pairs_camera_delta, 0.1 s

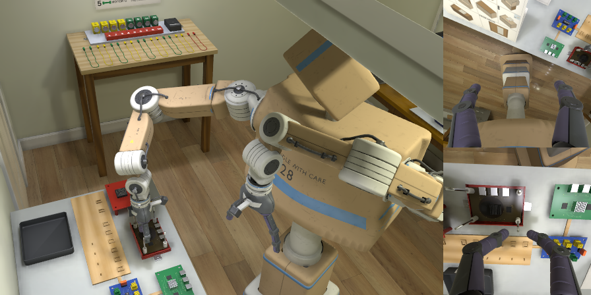R -256 282 1494, -5 78 63, 40 59 -70, 31, tips 0 -23 146, 0 25 146. L 76 207 1129, -5 78 62, -75 -44 50, 126, tips 0 75 146, 0 -74 147. Base. Camera 2095, 5 -78 -62

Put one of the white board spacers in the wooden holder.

R: position x=-1 y=+16 z=+11 rotation rx=-0.2 ry=-0.3 rz=+0.0 grip=-6 thumb thumb_x=+0 thumb_y=+2 thumb_z=+0 index index_x=+0 index_y=-4 index_z=+0 | L: position x=+0 y=+0 z=+0 | base forward=+0 left=+0 turn_left=+0.0
